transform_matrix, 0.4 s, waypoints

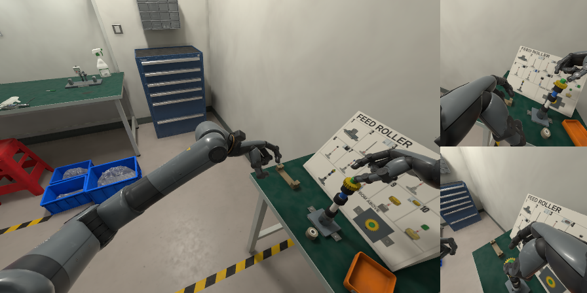R 480 -305 242, 19 61 -77, 90 -42 -11, 17, tips 17 23 124, 26 69 125, 6 44 75, -13 40 66. L 520 -99 186, -37 -66 -66, -87 48 1, 32, tips 17 -13 110, 27 -79 111, 6 -44 75, -13 -41 66. Base. Head 7 39. Camera 135 11 573, 77 10 -63, 13 -99 0
right matrix: 0.391 0.901 0.187 0.480 0.673 -0.418 0.611 -0.305 0.628 -0.113 -0.770 0.242; gripper: 0.017; thumb: 0.017 0.023 0.124; index: 0.026 0.069 0.125; middle: 0.006 0.044 0.075; ring: -0.013 0.040 0.066
left matrix: -0.314 -0.875 -0.369 0.520 -0.579 0.485 -0.656 -0.099 0.753 0.008 -0.658 0.186; gripper: 0.032; thumb: 0.017 -0.013 0.110; index: 0.027 -0.079 0.111; middle: 0.006 -0.044 0.075; ring: -0.013 -0.041 0.066
base: 0.000 0.000 0.000
head: 0.129 0.681

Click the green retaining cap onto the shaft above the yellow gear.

right matrix: 0.391 0.901 0.187 0.496 0.672 -0.418 0.611 -0.312 0.629 -0.114 -0.769 0.242; middle: 0.006 0.044 0.074
left matrix: -0.314 -0.875 -0.370 0.520 -0.579 0.485 -0.656 -0.099 0.753 0.008 -0.658 0.185; thumb: 0.017 -0.013 0.109; index: 0.027 -0.080 0.111; middle: 0.006 -0.044 0.074
